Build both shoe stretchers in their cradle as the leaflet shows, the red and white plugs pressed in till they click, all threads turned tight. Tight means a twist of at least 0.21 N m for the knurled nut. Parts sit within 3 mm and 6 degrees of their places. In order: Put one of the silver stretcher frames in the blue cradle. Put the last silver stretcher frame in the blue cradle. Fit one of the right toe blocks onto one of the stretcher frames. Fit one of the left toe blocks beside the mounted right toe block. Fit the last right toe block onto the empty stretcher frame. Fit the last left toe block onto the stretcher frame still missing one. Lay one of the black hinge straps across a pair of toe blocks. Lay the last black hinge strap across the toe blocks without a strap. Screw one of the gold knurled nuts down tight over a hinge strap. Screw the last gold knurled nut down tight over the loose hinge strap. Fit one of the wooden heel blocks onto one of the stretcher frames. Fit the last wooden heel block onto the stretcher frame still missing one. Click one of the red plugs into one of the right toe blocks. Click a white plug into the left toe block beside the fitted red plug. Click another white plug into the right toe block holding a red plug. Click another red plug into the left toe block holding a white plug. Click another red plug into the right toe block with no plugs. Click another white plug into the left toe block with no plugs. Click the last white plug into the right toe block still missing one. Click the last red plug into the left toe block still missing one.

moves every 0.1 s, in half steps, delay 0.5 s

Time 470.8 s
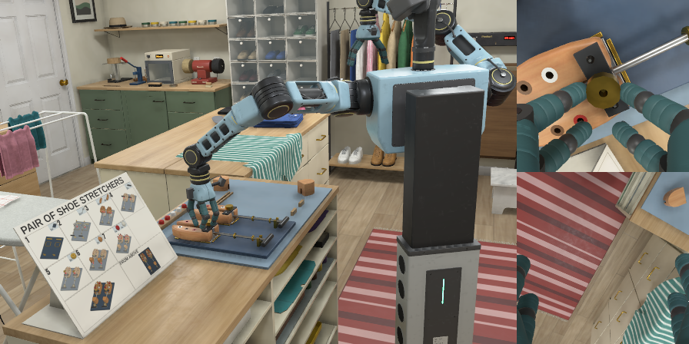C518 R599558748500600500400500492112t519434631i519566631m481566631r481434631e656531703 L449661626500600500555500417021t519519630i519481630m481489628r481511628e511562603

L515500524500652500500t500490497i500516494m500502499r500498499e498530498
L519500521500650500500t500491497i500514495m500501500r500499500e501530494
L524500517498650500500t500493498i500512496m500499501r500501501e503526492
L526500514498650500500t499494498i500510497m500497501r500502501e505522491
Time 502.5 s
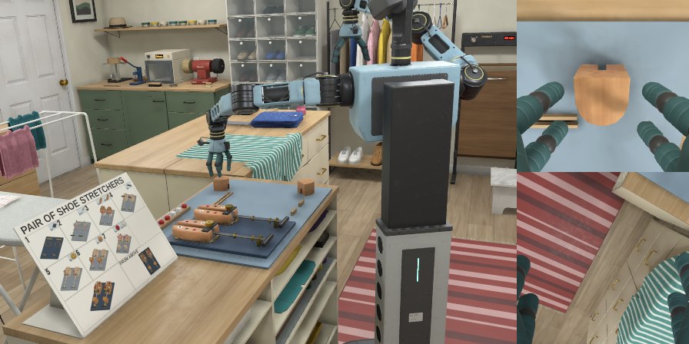C518 R588558778500600500400500492112t519434631i519566631m481566631r481434631e642531730 L453660752500600500539500592061t519539631i519461631m481461631r481539631e486579688

L503506496
L503512496
L503518496
L503522496
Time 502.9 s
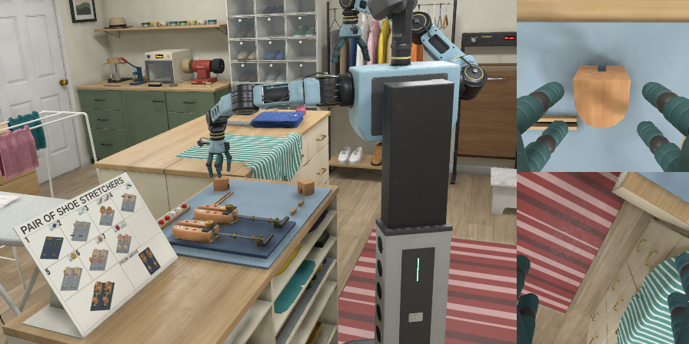C518 R588558778500600500400500492112t519434631i519566631m481566631r481434631e642531730 L453660753500600500539500592061t519539631i519461631m481461631r481539631e486579688

L503528496
L504532497e504500515
L502530498
L502524498t500494500i500506500m500506500r500494500
L502518498t500499500i500502500m500502500r500498500
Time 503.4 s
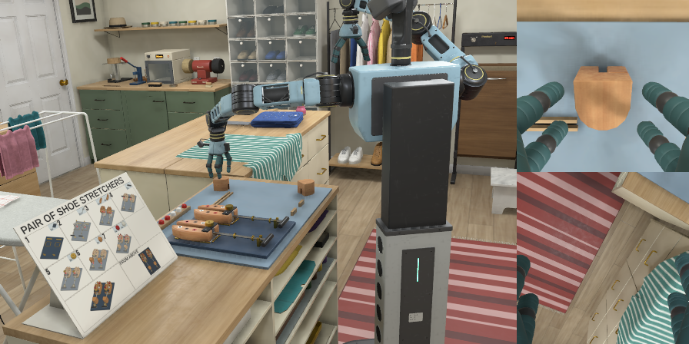C518 R588558778500600500400500492112t519434631i519566631m481566631r481434631e642531730 L453662752500600500539500592061t519539631i519461631m481461631r481539631e486579689

L502512498t500494499i500509499m500510499r500490499
Lt500495500i500505500m500505500r500495500
Li500505500m500505500r500495500
Lt500498500
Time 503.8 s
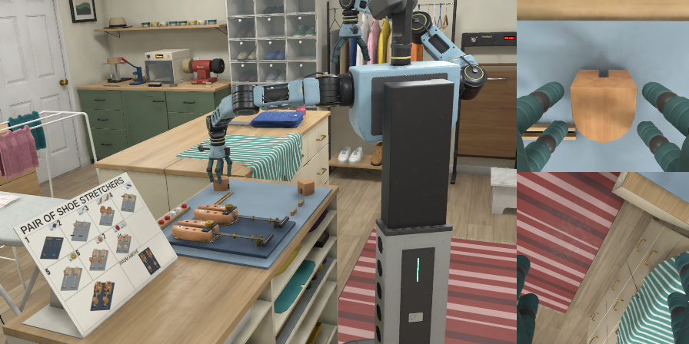C518 R588558778500600500400500492112t519434631i519566631m481566631r481434631e642530730 L453667752500600500539500592061t519539631i519461631m481462631r481538631e486580691

Lt500493498i500512498m500510498r500490498
Lt500488497i500520496m500518496r500482496
Lt500486497i500522495m500520495r500480495
hold
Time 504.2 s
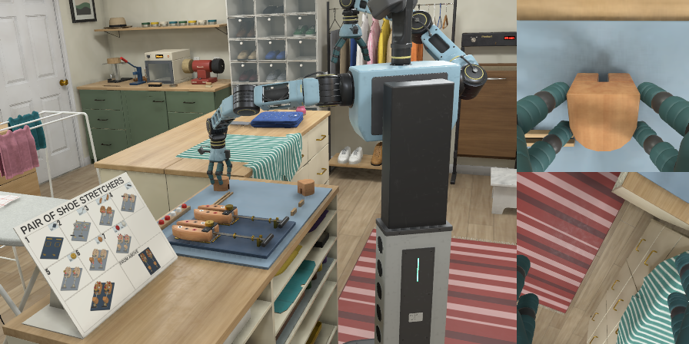C518 R588558778500600500400500492112t519434631i519566631m481566631r481434631e642530730 L453668752500600500539500592051t519534631i519466631m481469631r481532631e487580692

hold
L501502496
L501502494
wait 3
L501490496
L501476496
L503454496
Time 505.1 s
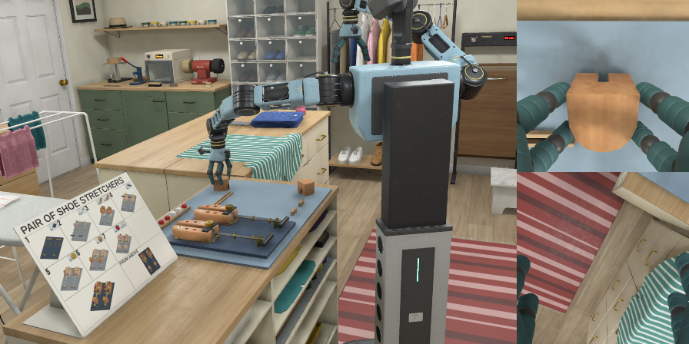C518 R588558778500600500400500492112t519434631i519566631m481566631r481434631e642530730 L453668752500600500540500592048t519532631i519468631m481471631r481530631e487580692

L503432496
L504408499
L502394498
L502396498
L502410498
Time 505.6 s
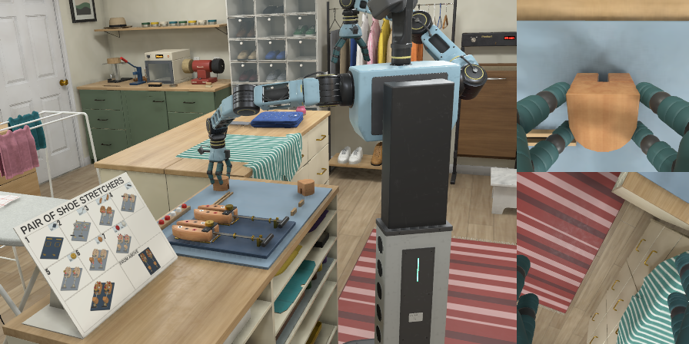C518 R588558778500600500400500492112t519434631i519566631m481566631r481434631e642530730 L453666751500600500539500592048t519532631i519468631m481471631r481530631e486579690

L502440498
hold
hold
hold
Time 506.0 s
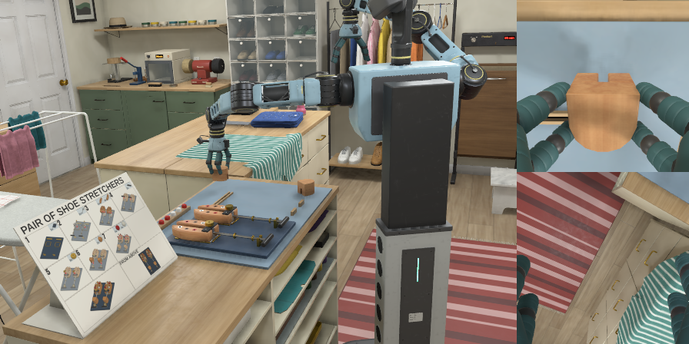C518 R588558778500600500400500492112t519434631i519566631m481566631r481434631e642530730 L453651752499600500539500592048t519532631i519468631m481471631r481530631e485576684

L504498499
hold
hold
B493500500
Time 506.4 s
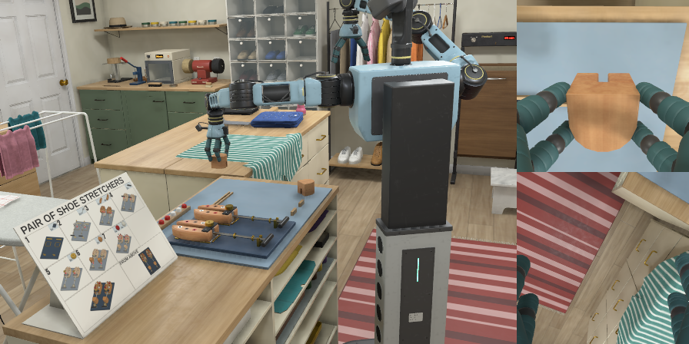C518 R588558778500600500400500492112t519434631i519566631m481566631r481434631e642530730 L453644752500600500539500592048t519532631i519468631m481471631r481530631e485575683

B482500501
B469499501
B458499501
B447499502
B439499503
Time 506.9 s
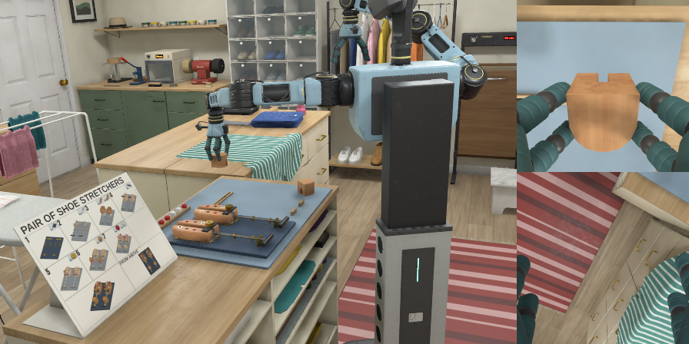C518 R588559778500600499400500492112t519434631i519566631m481566631r481434631e642530729 L453644751500600500539500592048t519532631i519468631m481471631r481530631e485575682

B434497505
L521496521498500502500 B434498502
R525514522 B435498501
R513510508 B438499501
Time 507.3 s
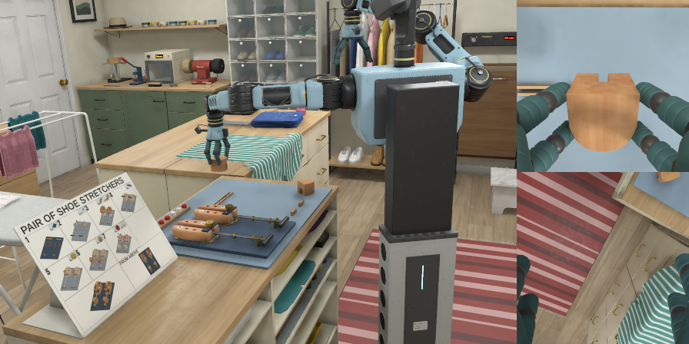C518 R588557759501600500400501492112t519434631i519566631m481566631r481434631e645530713 L453644733500600501539499592048t519532631i519468631m481471631r481530631e486575666

L496504499 B444499502
R479502503 B453499502
R464506531 B464500501
B477500501
